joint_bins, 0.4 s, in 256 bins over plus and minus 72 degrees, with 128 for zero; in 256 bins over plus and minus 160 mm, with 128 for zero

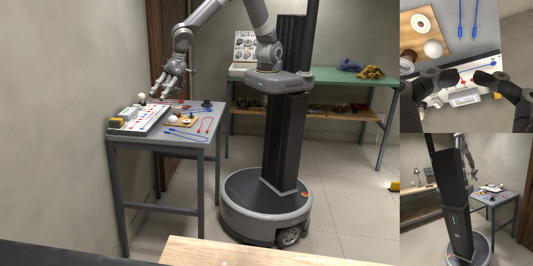R joints -16 25 -11 105 -18 48 -36, 634 34 992, 18 -12 -98, 82 57 9, 17, tips 0 -21 158, 30 124 158, 0 19 160, -30 124 158. Torso joints 761. Base. Camera 1102 1380 1396, -38 -84 -39, -91 42 -1

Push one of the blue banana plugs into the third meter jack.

128 128 128 128 128 128 128 30 128 128 128 128 128 128 128 128 128 128 128 128 100 128 128 128
